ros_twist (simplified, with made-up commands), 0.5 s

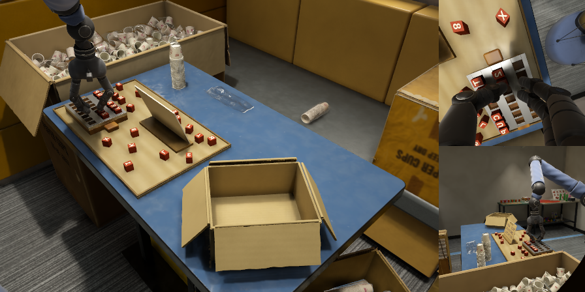R 545 -535 828, -3 6 -100, -44 90 7, 20, tips 0 -20 176, 15 22 178, -15 22 178. Base. Camera -432 -1117 1492, 77 13 -62, 16 -99 0

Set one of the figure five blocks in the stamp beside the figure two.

twist: {linear: {x: -0.021, y: -0.016, z: 0.027}, angular: {x: 0.00, y: 0.00, z: -0.01}}
gripper: {position: 0.025}
thumb: {thumb_x: 0.000, thumb_y: -0.001, thumb_z: -0.002}
index: {index_x: 0.000, index_y: 0.000, index_z: 0.000}
middle: {middle_x: 0.000, middle_y: 0.000, middle_z: 0.000}
cmd_vel: {linear: {x: 0.000, y: 0.000}, angular: {z: 0.000}}
